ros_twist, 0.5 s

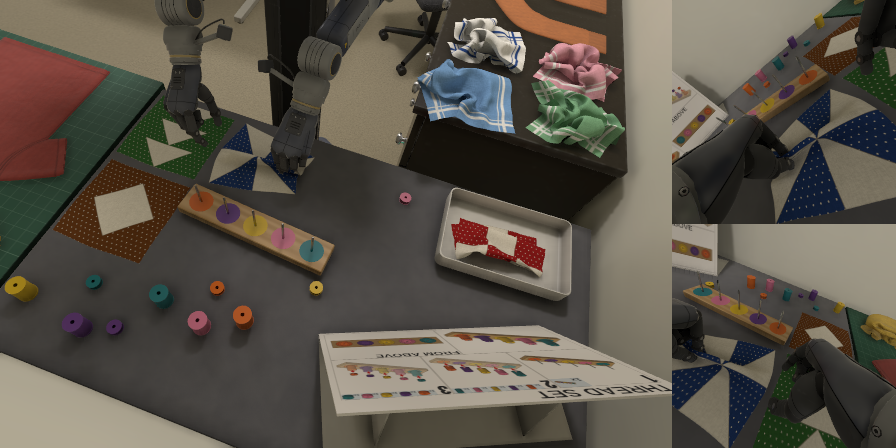R 337 -121 54, 8 34 -94, 97 -24 0, 30, tips 15 16 124, 15 78 126, 6 44 74, -10 40 66, -22 39 60. L 378 43 17, 7 -6 -100, -97 24 -9, 0, tips 15 -39 126, 17 -52 126, 7 -45 62, -10 -43 56, -22 -42 51. Base. Camera 914 151 740, -49 3 -87, -10 99 9

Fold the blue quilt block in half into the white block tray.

right_twist: {linear: {x: 0.013, y: 0.045, z: -0.010}, angular: {x: -0.05, y: 0.02, z: 0.00}}
right_gripper: {position: 0.030}
right_thumb: {thumb_x: 0.000, thumb_y: 0.000, thumb_z: 0.000}
right_index: {index_x: 0.000, index_y: 0.000, index_z: 0.000}
right_middle: {middle_x: 0.000, middle_y: 0.000, middle_z: 0.000}
right_ring: {ring_x: 0.000, ring_y: 0.000, ring_z: 0.000}
right_little: {little_x: 0.000, little_y: 0.000, little_z: 0.000}
left_twist: {linear: {x: -0.002, y: 0.000, z: 0.017}, angular: {x: -0.36, y: 0.19, z: -0.02}}
left_gripper: {position: 0.000}
left_thumb: {thumb_x: 0.000, thumb_y: 0.000, thumb_z: 0.000}
left_index: {index_x: 0.000, index_y: 0.000, index_z: 0.000}
left_middle: {middle_x: 0.000, middle_y: 0.000, middle_z: 0.000}
left_ring: {ring_x: 0.000, ring_y: 0.000, ring_z: 0.000}
left_little: {little_x: 0.000, little_y: 0.000, little_z: 0.000}
cmd_vel: {linear: {x: 0.000, y: 0.000}, angular: {z: 0.000}}
